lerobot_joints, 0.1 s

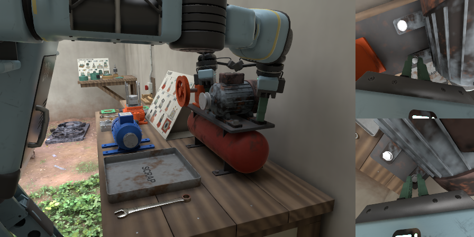R joints 105 8 -93 40 -81 80 -114, 650 -101 188, 0 17 -98, 58 80 14, 14. L joints 123 14 -125 72 -58 58 13, 576 74 188, 1 -17 -98, -54 -83 14, 14. Torso joints 466. Base. Camera 185 -695 378, 32 91 -26, 94 -34 -2
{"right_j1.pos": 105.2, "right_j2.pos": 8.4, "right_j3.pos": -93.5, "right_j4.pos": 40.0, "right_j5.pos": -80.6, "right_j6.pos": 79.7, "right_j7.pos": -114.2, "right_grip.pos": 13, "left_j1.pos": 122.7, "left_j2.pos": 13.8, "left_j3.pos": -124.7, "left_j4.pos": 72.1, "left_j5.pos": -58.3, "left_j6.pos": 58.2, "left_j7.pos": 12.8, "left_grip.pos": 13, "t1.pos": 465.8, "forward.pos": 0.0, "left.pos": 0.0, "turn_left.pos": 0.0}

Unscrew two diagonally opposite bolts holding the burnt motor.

{"right_j1.pos": 104.9, "right_j2.pos": 9.1, "right_j3.pos": -92.5, "right_j4.pos": 41.5, "right_j5.pos": -81.8, "right_j6.pos": 79.2, "right_j7.pos": -139.7, "right_grip.pos": 0, "left_j1.pos": 124.3, "left_j2.pos": 12.7, "left_j3.pos": -127.8, "left_j4.pos": 71.8, "left_j5.pos": -54.4, "left_j6.pos": 57.0, "left_j7.pos": 38.5, "left_grip.pos": 0, "t1.pos": 465.7, "forward.pos": -0.2, "left.pos": 0.1, "turn_left.pos": 0.0}
